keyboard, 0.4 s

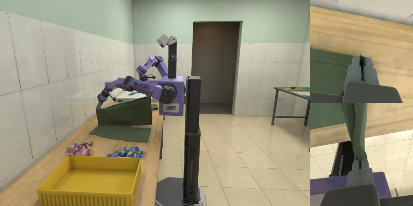R -55 328 1605, 26 96 -2, 7 0 100, 3. L -487 442 1642, -50 86 3, 7 0 100, 8. Base. Camera 616, 0 24 97, 100 1 0

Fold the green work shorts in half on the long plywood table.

R> d1 f6 s9 e1 z2 L> d1 f1 s3 l1 x2
